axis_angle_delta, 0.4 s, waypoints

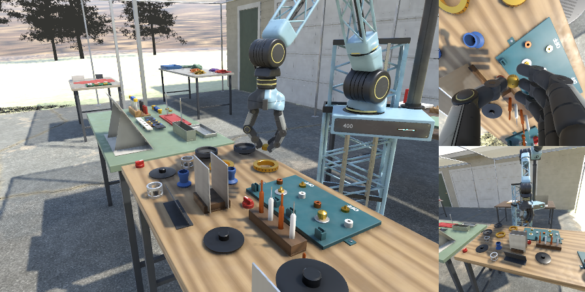R 528 -315 1049, 0 0 -100, -17 99 0, 20, tips 0 -20 175, 30 17 177, 0 23 178, -30 17 177. Base. Camera 1430 -121 1362, -88 -34 -33, -36 93 -3

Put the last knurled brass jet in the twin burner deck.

position: -0.1 4.8 -7.4; rotation: 0.01 0.00 1.00 41.7; gripper: 0.5; thumb: 0.0 0.5 -0.2; index: 0.0 0.0 0.0; middle: 0.0 -0.8 -0.2; ring: 0.0 0.0 0.0
base: 0.0 0.0 0.0
